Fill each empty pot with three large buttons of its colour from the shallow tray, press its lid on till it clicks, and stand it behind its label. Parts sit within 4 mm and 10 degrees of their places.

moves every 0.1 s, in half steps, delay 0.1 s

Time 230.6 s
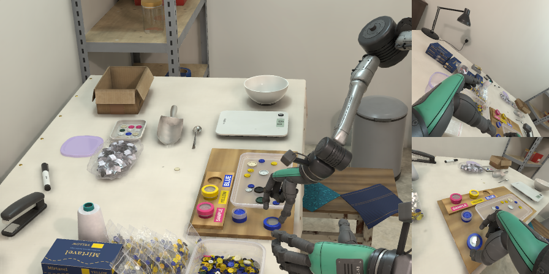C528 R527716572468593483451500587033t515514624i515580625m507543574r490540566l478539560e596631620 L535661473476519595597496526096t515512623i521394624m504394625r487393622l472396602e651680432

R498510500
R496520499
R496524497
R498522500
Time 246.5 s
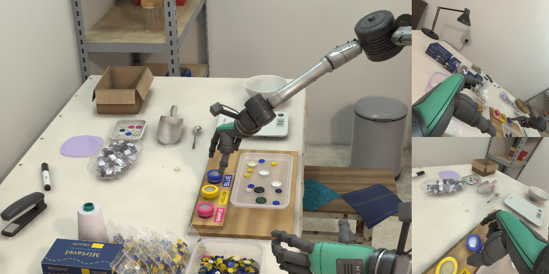C528 R496703622466593490471500596055t515499625i515594626m507544573r490540563l478539557e595625621 L535661473476519595597496525096t515512623i521394624m504394625r487393622l472396602e651680432

R563430509r500500502
R573440510r500500502l500500502
R579446511r500500502
R580448510500498498500
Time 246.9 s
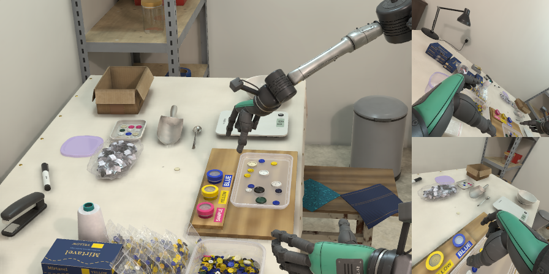C528 R510691624465593490471500596055t515499625i515594626m507544574r490540565l478539559e610618630 L535661473476519595597496525096t515512623i521394624m504394625r487393622l472396602e651680432

R574454508l501500501
R561462508
R546472506
R532482503
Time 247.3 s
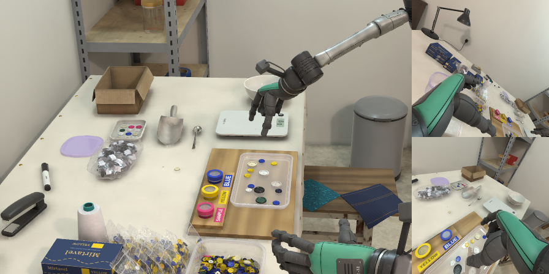C528 R524682625466594490471500596055t515499625i515594626m507544574r490540566l479539560e624613634 L535661473476519595597496525096t515512623i521394624m504394625r487393622l472396602e651680432

R518490503
R506496501
hold
hold
